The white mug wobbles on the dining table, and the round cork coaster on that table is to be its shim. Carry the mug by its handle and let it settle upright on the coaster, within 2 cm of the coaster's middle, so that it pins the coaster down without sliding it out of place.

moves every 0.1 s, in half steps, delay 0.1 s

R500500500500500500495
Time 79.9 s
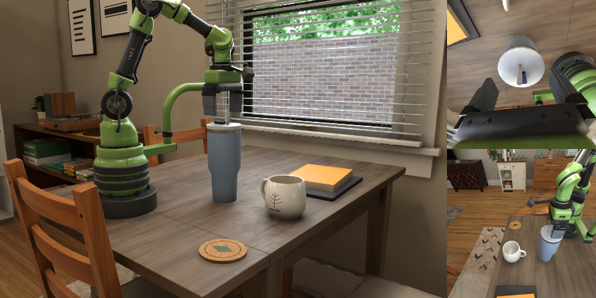C511 R500526500500600500435500424094

R511498493502502504500
R528498479507502508490
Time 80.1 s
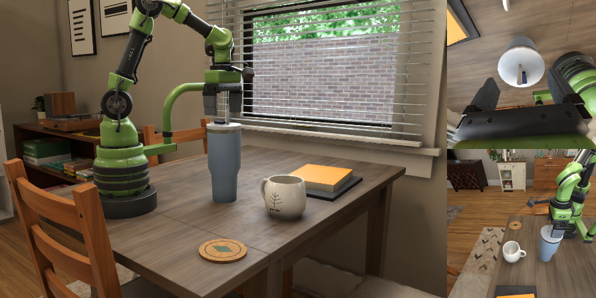C511 R500525500500600500435500424089

R554502462513506514500
R578512446519508520490
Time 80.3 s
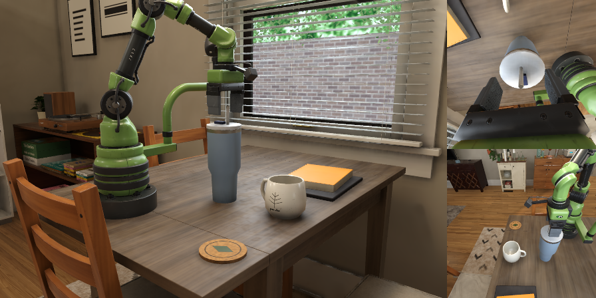C511 R502525499499600501434500425079

R593530436523510525500
R595552432524510526491
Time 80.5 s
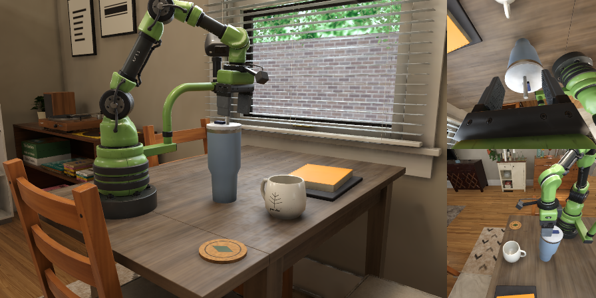C511 R509526494492599507432500427069

R588576440526510527500
R577598447527510525500
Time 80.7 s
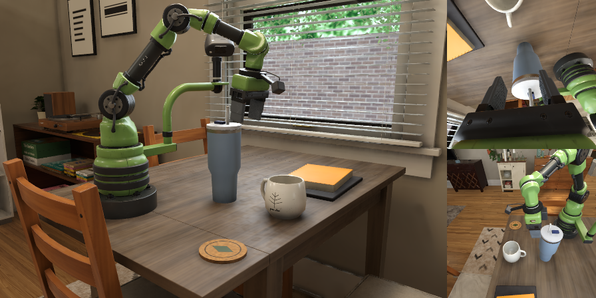C511 R516530489485598514430499429060

R562614460527510525500
R548624472527510525500
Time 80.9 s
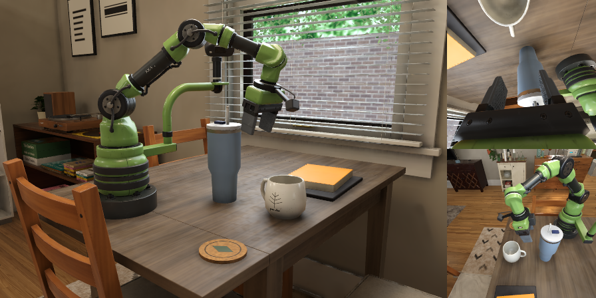C511 R522538485478595522428500430060

R529616486523510520500
R513602498515506513500
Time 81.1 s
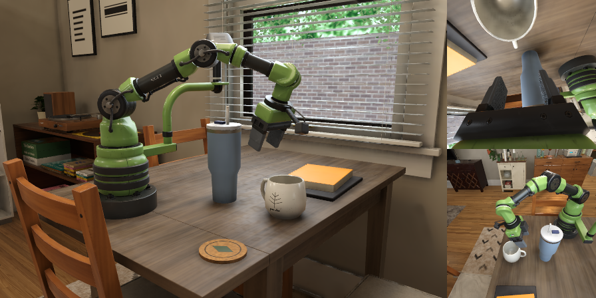C511 R526547483472591530426500432060

R501572505
R500542504503502502500
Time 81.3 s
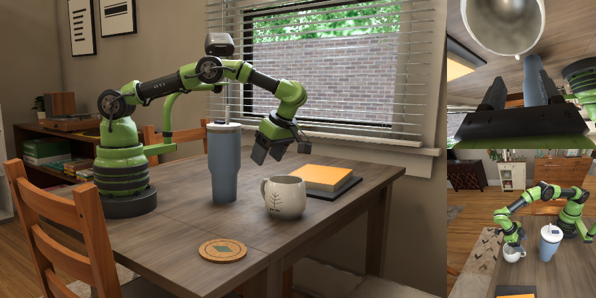C511 R527554483470589534425500433060

hold
hold
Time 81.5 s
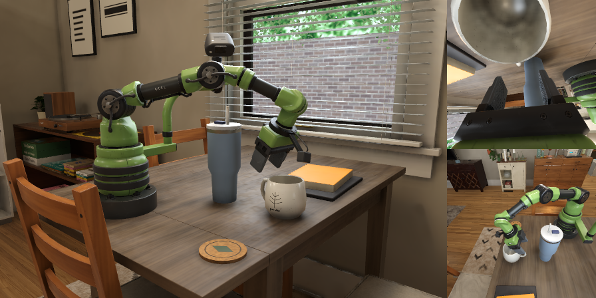C511 R527558483469588535425500434060

hold
hold
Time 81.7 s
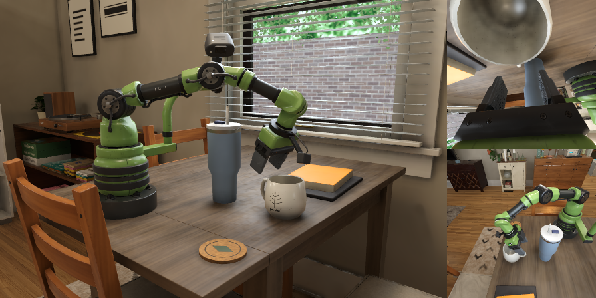C511 R527559483469588535425500434060

R497516505
R494530510500500500497
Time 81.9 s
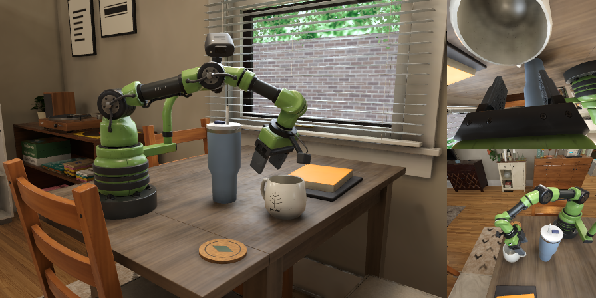C511 R527559483469588535425500434060

R490544517
R489548519500500500496
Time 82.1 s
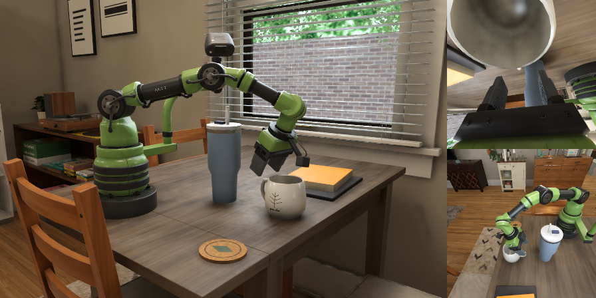C511 R527561484469588535425500434058

R487548518
R486546517
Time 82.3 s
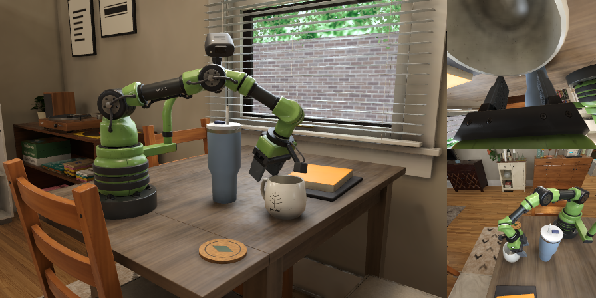C511 R526565485469588535425500434054

R487540515
R488534514
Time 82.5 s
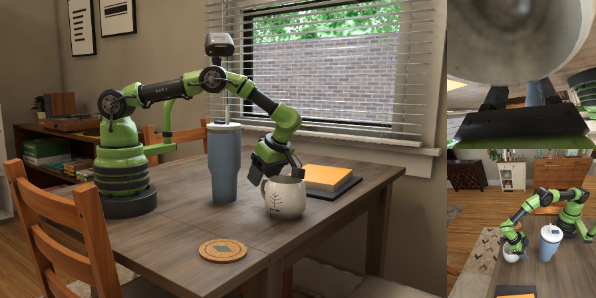C511 R524569487469588535425500434054

R492522509
R497512505500500500497
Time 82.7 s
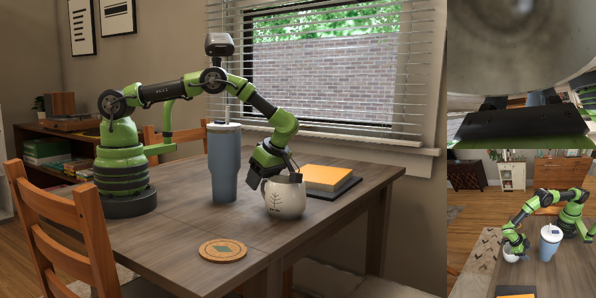C511 R523572488469588535425500434054

R499504502
R500502500500500500460
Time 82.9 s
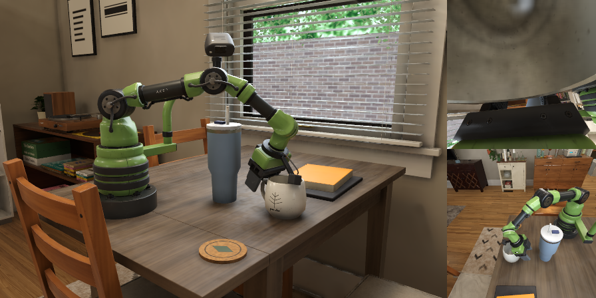C511 R523573488469588535425500434051

R500500500500500500460
R500500500500500500470
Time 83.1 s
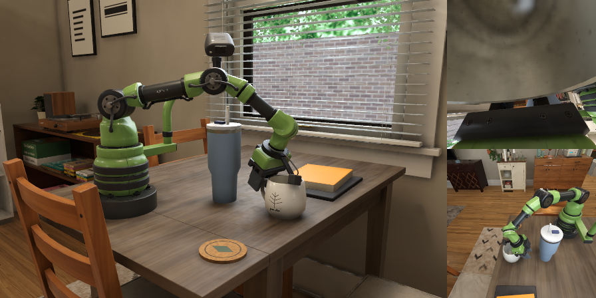C511 R523573488469588535425500434030

hold
R500498500
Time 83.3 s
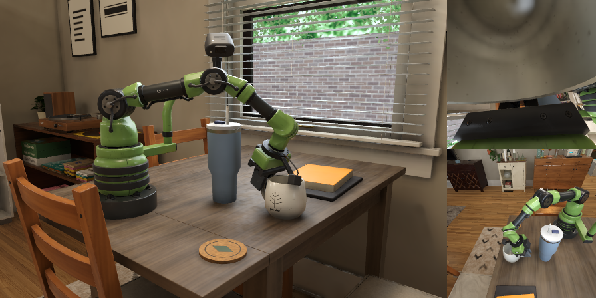C511 R523573488469588535425500434010

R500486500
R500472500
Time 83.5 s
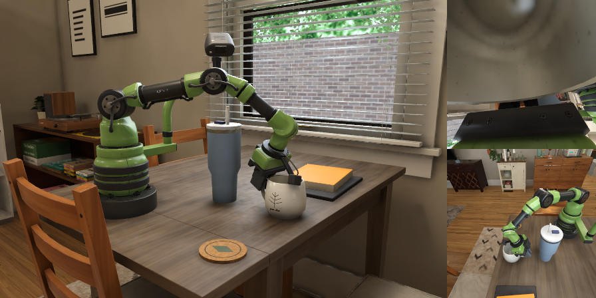C511 R523573488469588536425500434010

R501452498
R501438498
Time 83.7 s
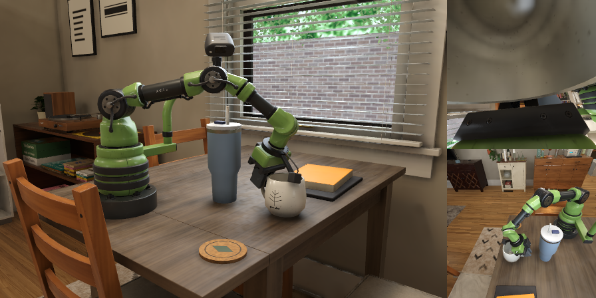C511 R523571488469588536425500434011

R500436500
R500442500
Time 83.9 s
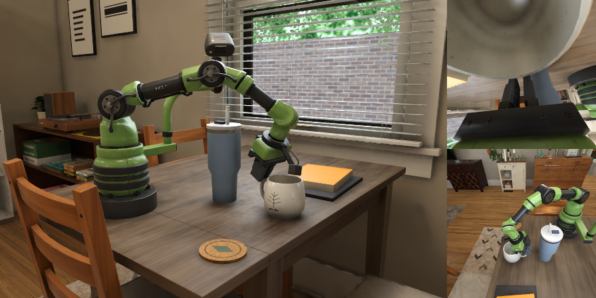C511 R523566488469588535425500434011

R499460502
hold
